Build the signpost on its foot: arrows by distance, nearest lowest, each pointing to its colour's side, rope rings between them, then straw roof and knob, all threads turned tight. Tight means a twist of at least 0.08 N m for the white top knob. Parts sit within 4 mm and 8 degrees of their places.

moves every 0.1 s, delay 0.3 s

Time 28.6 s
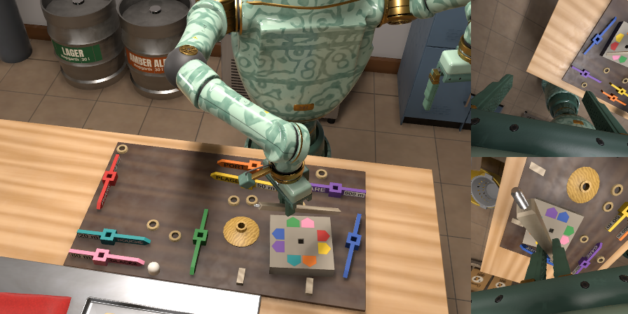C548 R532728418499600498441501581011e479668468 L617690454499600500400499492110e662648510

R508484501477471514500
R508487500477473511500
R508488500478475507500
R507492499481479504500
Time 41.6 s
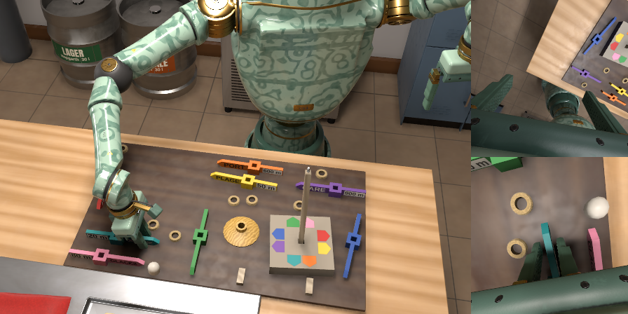C548 R446776426522597497486500401024e427703498 L617690454499600500400499491110e662648510

R479476503499500496500
R464482505499500493500
R454490507499500490500
R454494507499500490500
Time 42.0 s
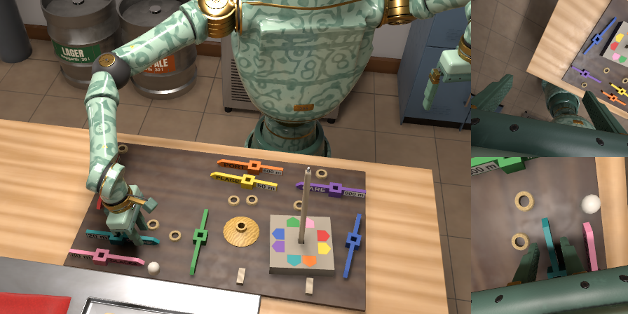C548 R442769426525597496485500401034e425700500 L617690454499600500400499492110e662648510

R461496506499500492500
R473497504499500494500
R483498503499500496500
R492499501
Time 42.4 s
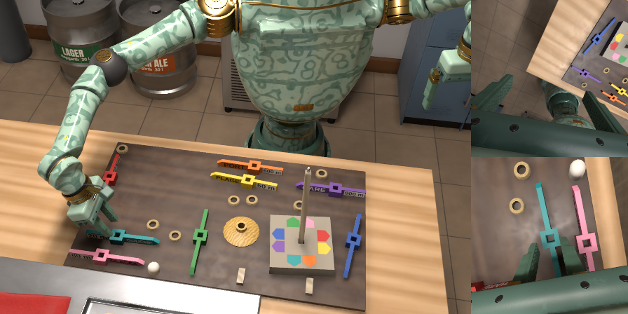C548 R423765429538592495485500401034e425700500 L617690454499600499400499491110e662648510

hold
hold
hold
hold
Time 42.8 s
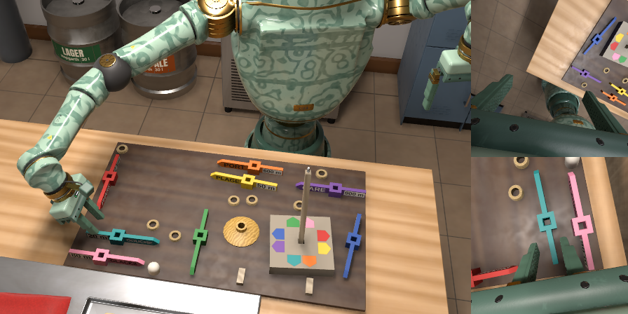C548 R418765430542591494485500401034e427701498 L617690454499600499400499491110e662648510

R500505500
R500512500500500501500
R501519500
R500522500
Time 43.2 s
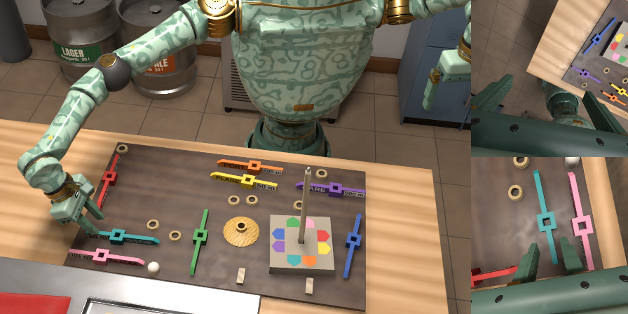C548 R418765430541591494485500401034e427700498 L617690454499600499400499492110e662648510

R500519500
R500512501
R500505501
hold
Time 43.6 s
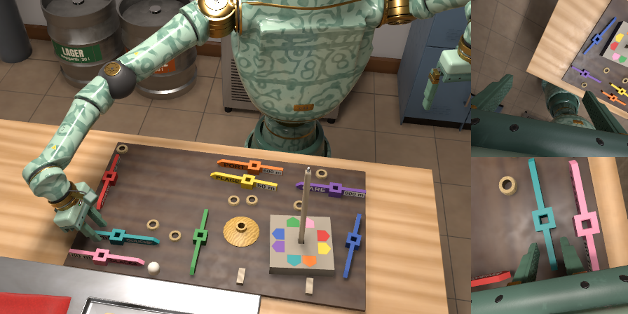C548 R419775430541591494485500401034e430705494 L617690454499600500400499492110e662648510

hold
R500500500500500500466
hold
hold
hold
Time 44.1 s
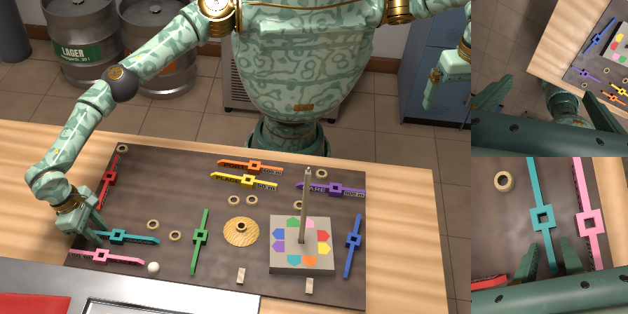C548 R419776430541591494485500401034e431706494 L617690454499600499400499492110e662648510

R500498500
R500492500
R501484501500499500500
R503474502500496500500
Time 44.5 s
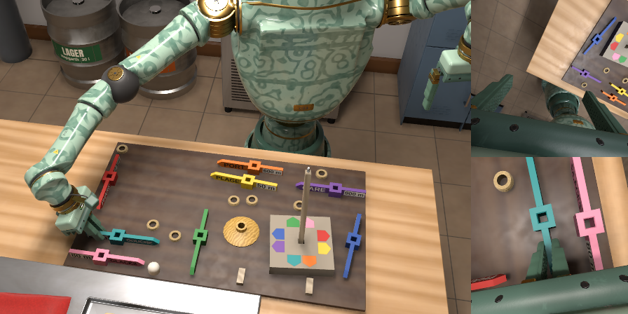C548 R419776430541591494485500401009e431706494 L617690454499600500400499491110e662648510

R508467502500491500500
R516470503500483500500
R524478505501474500500
R531480505501466499500
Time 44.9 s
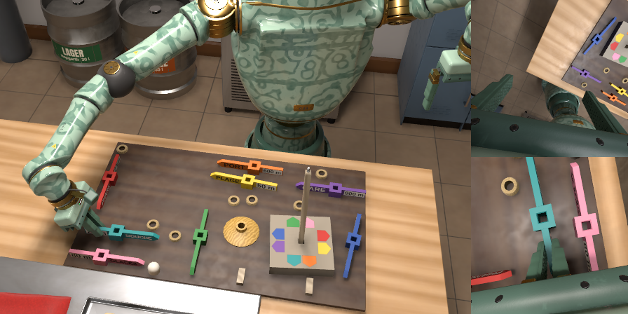C548 R419770430541591495488500401009e428703496 L617690454499600500400499491110e662648510

R535479506500461499500
R536478506500459500500
R536477506501459500500e513481484
R536477505501458499500
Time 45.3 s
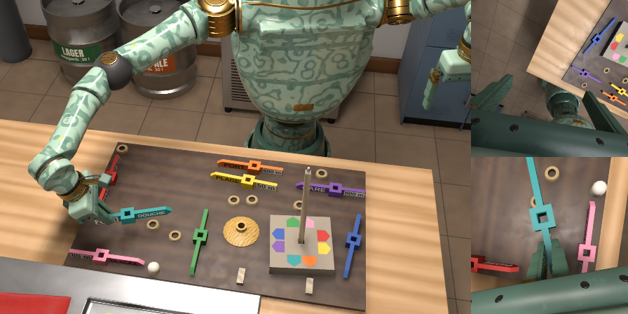C548 R429759431540591510524500403009e429697494 L617690454499600500400499491110e662648510

R535477505501458499500
R534477505500458500500
R534477504500458500500
R534477503501458500500
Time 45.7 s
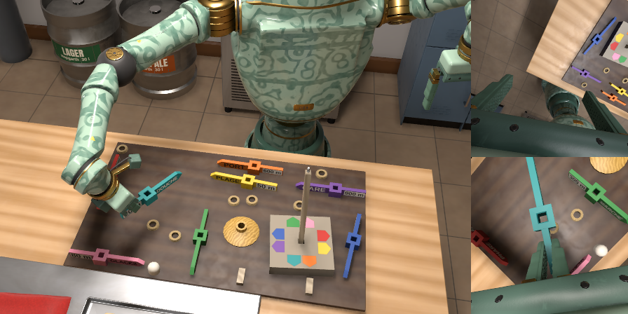C548 R444749433526591531576500435009e433689489 L617690454499600500400499491110e662648510

R534477502501458500500
R534477502500458499500
R534477502500459499500
R533477501500459500500
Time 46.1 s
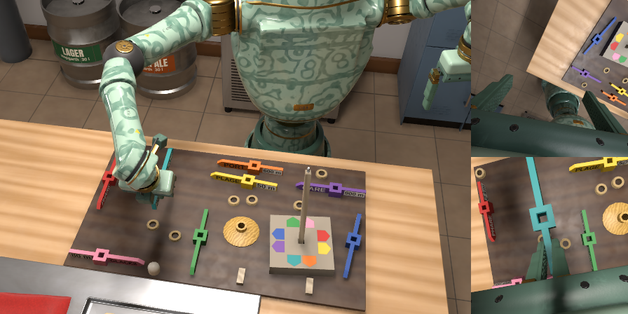C548 R461738435499591541600501502009e442678482 L617690454499600500400499491110e662648510

R534477499501459500500
R535477499501458500500
R535477499500458499500
R535478499500459499500
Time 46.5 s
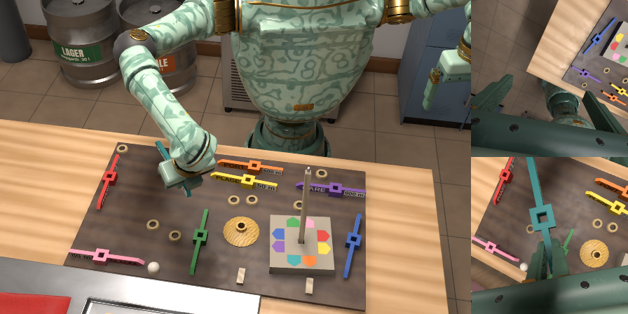C548 R475729435475591532580501561009e451668478 L617690454499600500400499492110e662648510

R536478498500459500500
R537477497500458500500
R538477497500458499500
R539477498500459499500
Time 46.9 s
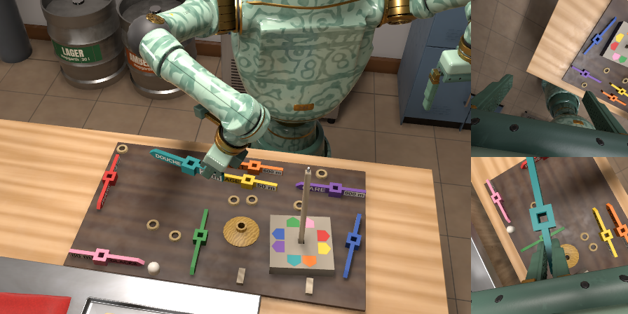C548 R491719434461591511528500596009e460658477 L617690454499600500400499491110e662648510

R539477498500459500500
R539477498500459500500e511489503
R540478499501458500500e508493502
R541478499500458500500
